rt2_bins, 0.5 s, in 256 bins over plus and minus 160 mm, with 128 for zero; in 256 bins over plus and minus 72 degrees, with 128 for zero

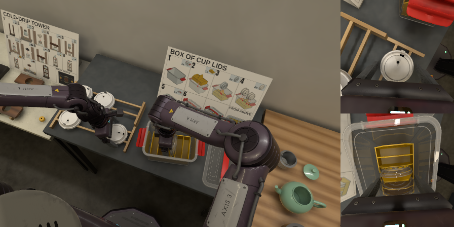R 476 -29 76, 0 -6 -100, -97 -24 1, 93. L 446 194 37, 13 -27 -95, -91 -42 0, 105. Base. Camera 150 -119 944, 46 13 -88, 37 -93 6

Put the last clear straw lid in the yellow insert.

0 128 127 117 133 129 128 29 129 128 124 129 128 128 20 128 128 128
